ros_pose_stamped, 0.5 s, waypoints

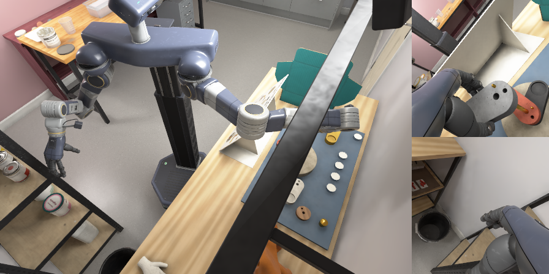R 405 -280 201, 0 0 -100, 100 0 0, 96, tips 15 -12 123, 21 106 124, 4 106 125, -13 107 122, -28 104 102. L 116 644 237, 3 -4 -100, 61 80 -1, 49, tips 15 -15 125, 24 -79 125, 7 -78 125, -10 -43 56, -22 -42 51. Base. Camera 745 439 1021, -57 -18 -80, -22 97 -6
right_pose: {position: {x: 0.4051, y: -0.2799, z: 0.2012}, orientation: {x: -0.707, y: -0.707, z: 0.001, w: 0.001}}
right_gripper: {position: 0.0960}
right_thumb: {thumb_x: 0.0149, thumb_y: -0.0120, thumb_z: 0.1231}
right_index: {index_x: 0.0211, index_y: 0.1056, index_z: 0.1242}
right_middle: {middle_x: 0.0039, middle_y: 0.1063, middle_z: 0.1253}
right_ring: {ring_x: -0.0126, ring_y: 0.1067, ring_z: 0.1216}
right_little: {little_x: -0.0282, little_y: 0.1044, little_z: 0.1022}
left_pose: {position: {x: 0.1159, y: 0.6435, z: 0.2372}, orientation: {x: 0.319, y: 0.947, z: -0.012, w: 0.019}}
left_gripper: {position: 0.0487}
left_thumb: {thumb_x: 0.0154, thumb_y: -0.0151, thumb_z: 0.1245}
left_index: {index_x: 0.0242, index_y: -0.0791, index_z: 0.1254}
left_middle: {middle_x: 0.0067, middle_y: -0.0785, middle_z: 0.1252}
left_ring: {ring_x: -0.0100, ring_y: -0.0425, ring_z: 0.0559}
left_little: {little_x: -0.0217, little_y: -0.0416, little_z: 0.0508}
base: {forward: 0.0000, left: 0.0000, turn_left: 0.000}

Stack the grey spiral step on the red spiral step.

right_pose: {position: {x: 0.4055, y: -0.2812, z: 0.2008}, orientation: {x: -0.707, y: -0.707, z: 0.000, w: 0.001}}
left_pose: {position: {x: 0.1133, y: 0.6542, z: 0.2211}, orientation: {x: 0.326, y: 0.945, z: -0.007, w: 0.017}}
left_gripper: {position: 0.0339}
left_thumb: {thumb_x: 0.0175, thumb_y: -0.0471, thumb_z: 0.1165}
left_index: {index_x: 0.0226, index_y: -0.0620, index_z: 0.1223}
left_middle: {middle_x: 0.0057, middle_y: -0.0614, middle_z: 0.1212}
left_ring: {ring_x: -0.0100, ring_y: -0.0435, ring_z: 0.0559}
left_little: {little_x: -0.0213, little_y: -0.0416, little_z: 0.0508}
